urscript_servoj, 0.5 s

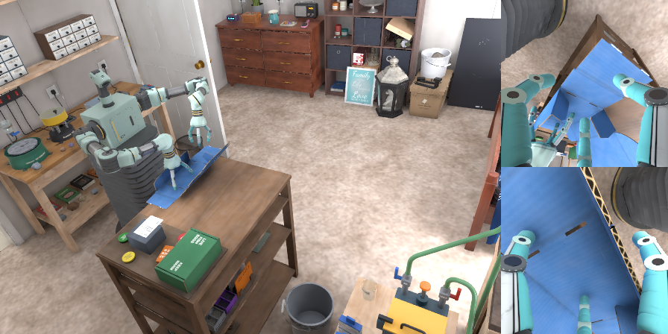R joints 94 23 -97 98 -120 100 102, 499 -72 853, 3 0 -100, -52 85 -1, 142, tips 0 -83 146, 70 41 147, -71 41 147. L joints 90 54 -82 116 -111 93 101, 463 193 916, 10 -32 -94, 41 88 -25, 93, tips 0 54 147, 47 -27 147, -47 -27 147. Torso joints 274. Base. Camera 1804 -1106 2053, -49 63 -60, 84 53 -13
servoj([1.6371, 0.4024, -1.6929, 1.7098, -2.0913, 1.7524, 1.7824]) # right
rq_move(0) # right
set_thumb([0.000, -0.083, 0.146]) # right
set_index([0.070, 0.041, 0.147]) # right
set_middle([-0.071, 0.041, 0.147]) # right
servoj([1.5712, 0.9447, -1.4307, 2.0199, -1.9406, 1.6290, 1.7570]) # left
rq_move(89) # left
set_thumb([0.000, 0.054, 0.147]) # left
set_index([0.047, -0.027, 0.147]) # left
set_middle([-0.047, -0.027, 0.147]) # left
set_torso([0.274])
set_base([0.000, 0.000, 0.0000])

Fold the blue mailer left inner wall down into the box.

servoj([1.6230, 0.3950, -1.6987, 1.6850, -2.0774, 1.7522, 1.7630]) # right
rq_move(15) # right
set_thumb([0.000, -0.078, 0.148]) # right
set_index([0.070, 0.042, 0.147]) # right
set_middle([-0.066, 0.040, 0.148]) # right
servoj([1.0817, 1.3878, -1.2341, 2.2783, -1.6383, 0.8267, 1.8870]) # left
rq_move(88) # left
set_index([0.048, -0.027, 0.147]) # left
set_base([0.000, 0.000, 0.0003])
